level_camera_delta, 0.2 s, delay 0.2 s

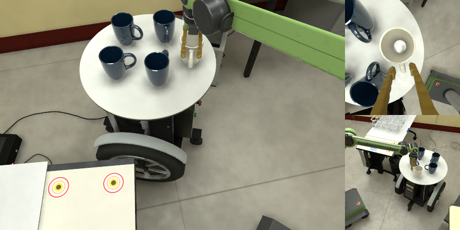R 59 747 693, -1 100 2, 100 1 -6, 40. Camera 1608, -1 86 50, 100 1 0

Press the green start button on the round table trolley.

R500464499
